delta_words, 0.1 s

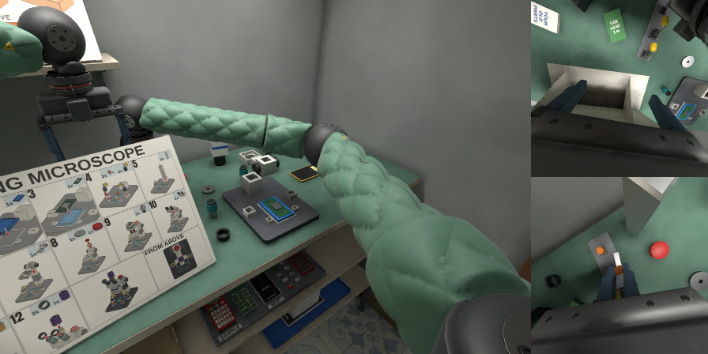R -361 398 704, -12 95 29, 95 3 31, 14. L -354 233 485, 0 100 0, 82 0 57, 110. Base. Camera 1294, 0 52 85, 100 -1 0

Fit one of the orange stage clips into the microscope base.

R right 46 up 17 away 5 tipnear 2 cw 9 close 6 L right 0 B500500500
